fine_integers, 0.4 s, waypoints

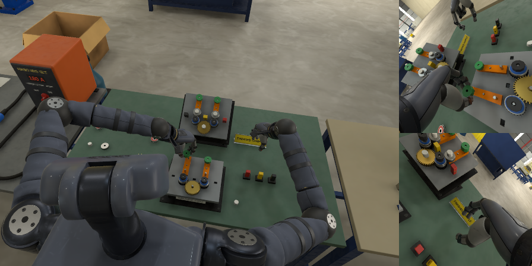R 620 -323 133, 0 0 -100, 94 34 0, 48, tips 15 15 124, 24 78 126, 6 78 125, -10 40 65, -21 39 59. L 522 -29 118, -1 0 -100, -69 72 1, 22, tips 15 -27 124, 24 -65 125, 6 -63 125, -10 -43 56, -22 -42 51. Base. Camera -96 -145 938, 67 7 -74, 15 -99 4
62022,-32327,13296,18005,25726,43,4795,1530,1545,12429,2417,7840,12565,644,7840,12508,-981,3974,6546,-2144,3930,5943,52248,-2873,11824,11661,-29115,-61,2249,1504,-2689,12408,2360,-6530,12534,577,-6346,12485,-1002,-4304,5593,-2169,-4160,5088,0,0,0

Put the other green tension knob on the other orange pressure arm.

61987,-32291,13323,18004,25729,48,4837,1544,1465,12428,2335,7882,12484,641,7845,12504,-985,3986,6506,-2129,3924,5906,52827,-3664,11234,11841,-29120,6,758,1700,-4554,11826,2212,-5509,12232,629,-5562,12185,-1014,-4331,5570,-2116,-4115,5135,-20,0,-4
